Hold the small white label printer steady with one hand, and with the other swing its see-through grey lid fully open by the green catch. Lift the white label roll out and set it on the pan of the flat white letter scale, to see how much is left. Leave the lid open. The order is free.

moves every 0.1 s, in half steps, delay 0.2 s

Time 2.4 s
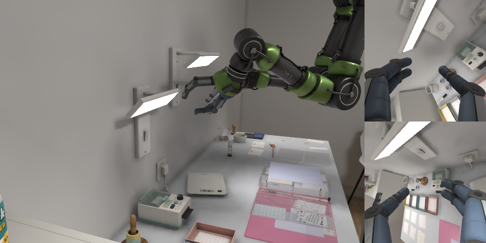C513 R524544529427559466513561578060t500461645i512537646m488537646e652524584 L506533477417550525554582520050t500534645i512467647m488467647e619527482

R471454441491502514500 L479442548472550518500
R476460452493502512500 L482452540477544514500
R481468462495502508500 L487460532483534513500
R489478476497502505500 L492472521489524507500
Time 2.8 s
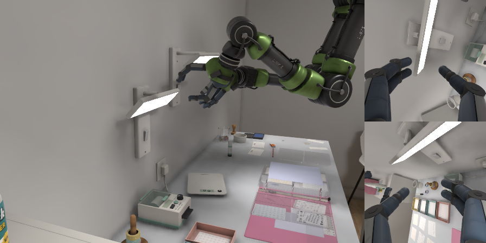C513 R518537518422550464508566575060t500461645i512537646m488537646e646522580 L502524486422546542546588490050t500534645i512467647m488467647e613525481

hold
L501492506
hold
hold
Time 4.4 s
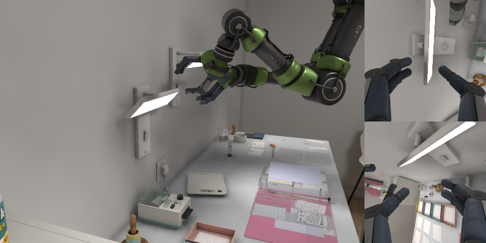C513 R516533514420547464506567574060t500461645i512537646m488537646e643520577 L500519489426546549540589478050t500534645i512467647m488467647e607523481

R504508500e498510499 L503510502e498510499
R504518500e498520499 L503518502e498520499
R503528502e498532499 L504528500e497532498
R502536501e497538501 L504534500e497538498
R502544501e497546501 L502544501e498546499
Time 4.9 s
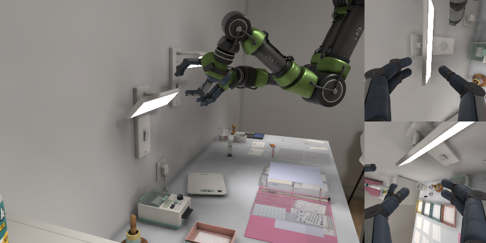C513 R516535514420547464506567574060t500461645i512537646m488537646e644522577 L501522489426546549540589478050t500534645i512467647m488467647e608524481

R503552502e497550501 L502552501e500552500
R503560502e498554499 L503560502e502554501
R503562502e498554499 L503562502e504556500
R503560502e498554499 L503560502e503556499
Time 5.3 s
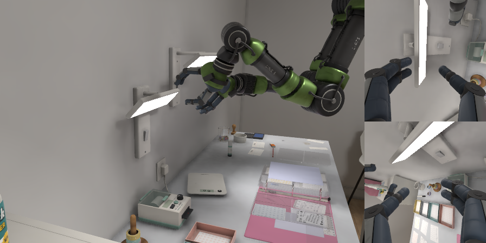C513 R516543514420547464506567574060t500461645i512537646m488537646e643529577 L500529489426546549540589478050t500534645i512467647m488467647e608531481

R503556502e498554499 L503556502e500554500
R503552502e498554499 L504552500e498554499
R503552499e498554499 L504552500e498554499
R503552499e498554499 L503552499e498554499
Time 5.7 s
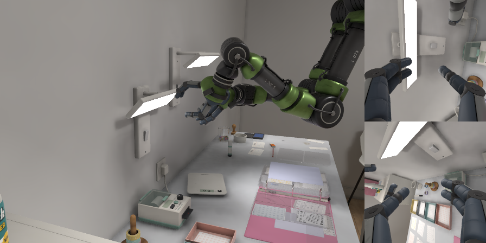C513 R516553514420547464506567574060t500461645i512537646m488537646e644538577 L501540489426546549540589478050t500534645i512467647m488467647e608541481

R503554499e498554499 L502554501e498554499
R503552502e497554501 L502552501e497554501
R503554502e497554501 L503552502e498554499
R503552502e497554501 L503550502e498554499
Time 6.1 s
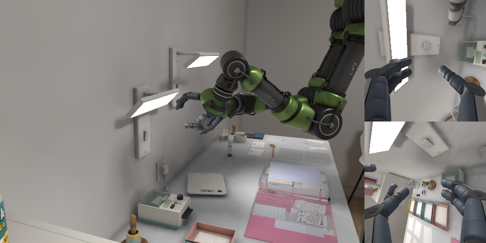C513 R516563514420547464506567574060t500461645i512537646m488537646e644547577 L501549489426546549540589478050t500534645i512467647m488467647e608550481

R503554502e498554499 L503552502e498554499
R502552501e498554499 L503552502e498554499
R502550501e498554499 L502552501e498554499
R502552501e498554499 L502554501e498554499
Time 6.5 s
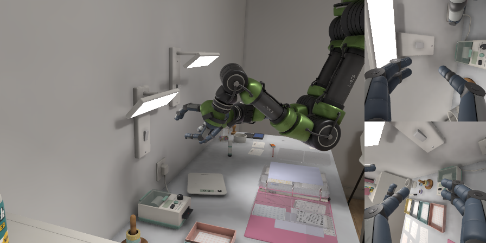C513 R516572514420547464506567574060t500461645i512537646m488537646e644556577 L501558489426546549540589478050t500534645i512467647m488467647e608559481

R503552502e498554499 L502552501e498554499
R504552500e498554499 L504552500e498554499
R504554500e498554499 L504552500e500554500
R503552499e498554499 L504552500e498554499
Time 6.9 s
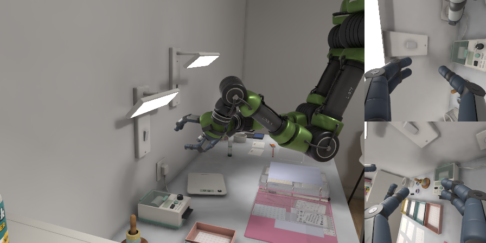C513 R516581514420547464506567574060t500461645i512537646m488537646e643565577 L500567489426546549540589478050t500534645i512467647m488467647e608568481

R502554501e498554499 L503554502e498554499
R502552501e497554501 L502552501e498554499
R503552502e497554501 L502552501e498554499
R503552502e498554499 L502552501e498554499
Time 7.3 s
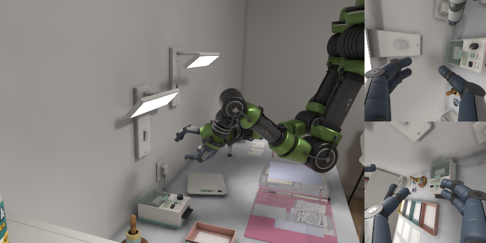C513 R516590514420547464506567574060t500461645i512537646m488537646e643574577 L501576489426546549540589478050t500534645i512467647m488467647e608577481

R503554502e498554499 L503552502e498554499
R502552501e498554499 L503552502e498554499
R502552501e498554499 L503550502e498554499
R502552501e498554499 L502552501e498554499
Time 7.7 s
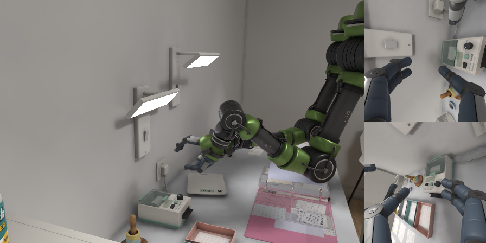C513 R516599514420547464506567574060t500461645i512537646m488537646e644583577 L501585489426546549540589478050t500534645i512467647m488467647e608586481

R502552501e498554499 L502552501e498554499
R503552502e498554499 L502554501e498554499
R503552502e498554499 L503552499e498554499
R504552500e498554499 L503552499e498554499
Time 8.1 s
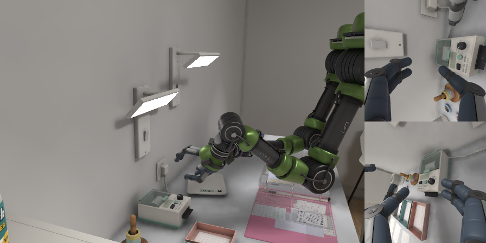C513 R516608514420547464506567574060t500461645i512537646m488537646e643592577 L501594489426546549540589478050t500534645i512467647m488467647e608595481

R503552499e498554499 L504550500e498554499
R503548499e498554499 L503546502e496554500
R502540501e498554499 L503540502e494552498
R502532501e498544499 L502532501e494542498
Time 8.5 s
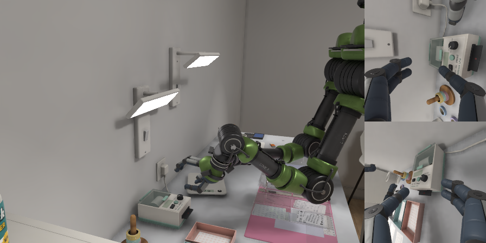C513 R516617514420547464506567574060t500461645i512537646m488537646e644602577 L501603489426546549540589478050t500534645i512467647m488467647e608604481

R502522501e498530499 L502522501e496530500
R502512501499500502500e498516499 L502512501e498516499
hold
hold
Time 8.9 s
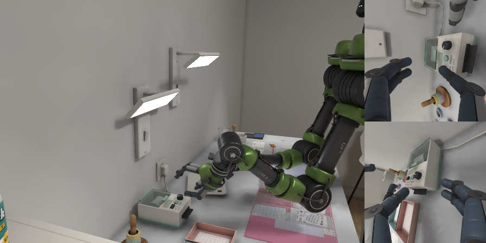C513 R516622514420547464506567574060t500461645i512537646m488537646e643609577 L501609489426546549540589478050t500534645i512467647m488467647e607612481

hold
R474500507499498494500 L487506513497506498500t500496500i500504500m500504500
R443500511499496487500 L469510527494510494500t500495500i500505500m500505500
R410504515497494482500 L450518542489516491500t500495500i500505500m500505500
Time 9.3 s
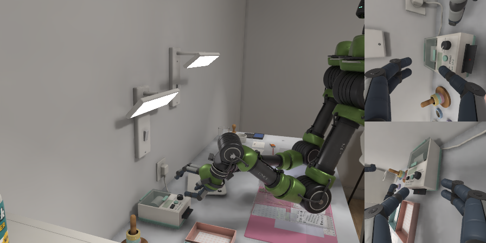C513 R516623514420547463506568573060t500461645i512537646m488537646e643610577 L501609489426546549540589478050t500534645i512467647m488467647e607613481

R397514513497494479500 L440526547487520487500t500499500i500501500m500501500
R399530507497494479500 L445532543486520489500t500492498i500506499m500506499
R415542501498494480500 L453534534488518490500t500498500i500503500m500503500
R445546494 L466536524t500493499i500505499m500505499
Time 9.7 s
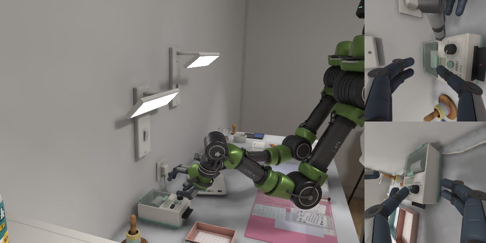C513 R502625516426554460510568572060t500461645i512537646m488537646e631603576 L492613496433552553542585469041t500529645i512472647m488472647e600610482

R475542494500498493500 L477536514t500502501i500500501m500500501
R495536497 L485530509t500502501
R503530499 L489522507
R502520501 L487510509i500499500m500499500
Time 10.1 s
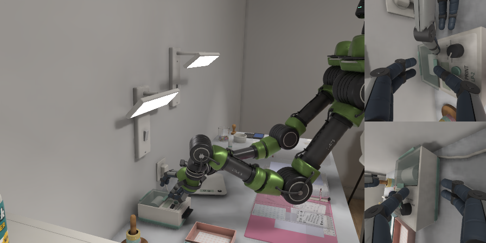C513 R492632515431559458514568572060t500461645i512537646m488537646e615589573 L486619499439557555543582463033t500525645i512475647m488475647e593606483

R503518502 L486504508t500501500
R504516500 L486496508
Rt500504500 L487490506500500500500
L488484504
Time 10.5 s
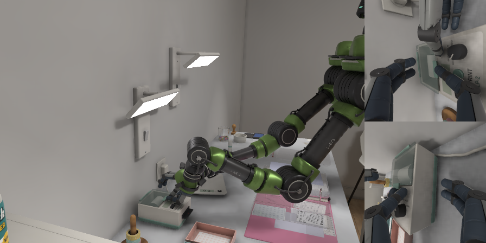C513 R492635515430558458513569572063t500458645i512537646m488537646e612586572 L485621501439557555543582462036t500527645i512474647m488474647e592605484

Rt500506501 L491482504
L491478504
Rt500508501 L495476504t500496500
L496472502
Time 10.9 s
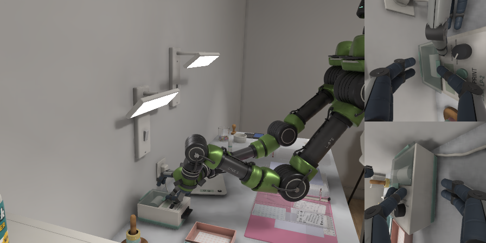C513 R492635515430558457513569571064t500457645i512537646m488537646e612585572 L483619501439558554544581462040t500531646i512474647m488474647e590604484

Rt500510500 L498468503503498502500t500491499
L497464498519482500500t500488498
Rt500511499 L494460494536462499500t500484497
Rt500512499 L488466493552446493500t500486497
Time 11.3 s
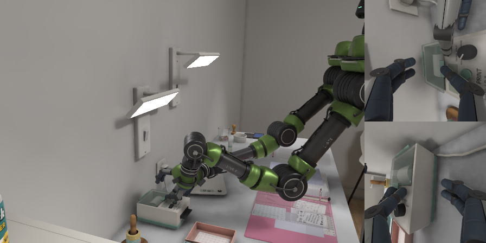C513 R491635515430557457513569571064t500457646i512537646m488537646e612585572 L482616501439557555544582463047t500537647i512474647m488474647e589603484

Rt500512499 L478468493559436490500t500492498
Rt500512499 L472468496562434484500t500496499
Rt500513499 L467470496560434483500t500499500
L465474499559438481500t500502501
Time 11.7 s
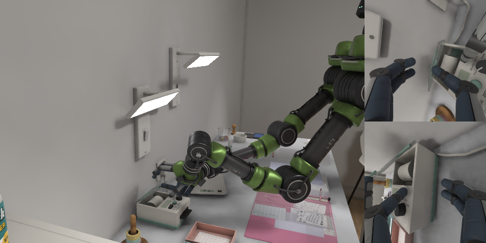C513 R491634515430558457513569571062t500458646i512537646m488537646e612585572 L480609500425545548552585501029t500520644i512474647m488474647e590604482

Rt500513499 L463478503557440481500t500504501
Rt500514499 L462482507556442483500t500506501
L461488509555442485500t500505501
Rt500514499 L460492510553444486500
